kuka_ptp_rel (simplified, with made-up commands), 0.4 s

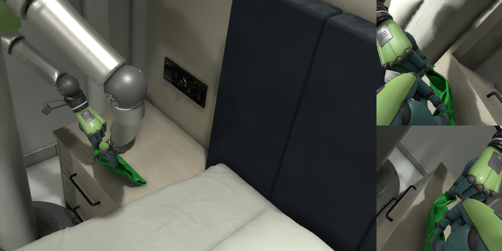R joints 34 56 -105 86 -1 8 14, 282 -259 579, 23 -1 -97, 2 100 -1, 0, tips 17 39 123, 18 55 124, 7 45 63, -10 43 56, -22 42 51. L joints 14 7 -76 73 19 -32 -25, 283 -135 580, 22 2 -97, -2 100 1, 0, tips 15 -37 123, 17 -52 124, 7 -45 63, -10 -43 56, -22 -42 51. Camera -282 -1161 1577, 56 56 -61, 76 -65 9

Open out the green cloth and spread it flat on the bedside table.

R: PTP_REL {A1 14.15, A2 7.25, A3 -8.98, A4 11.66, A5 -0.61, A6 -3.76, A7 3.94}
L: PTP_REL {A1 2.49, A2 0.86, A3 2.73, A4 10.93, A5 -2.32, A6 -10.23, A7 2.25}
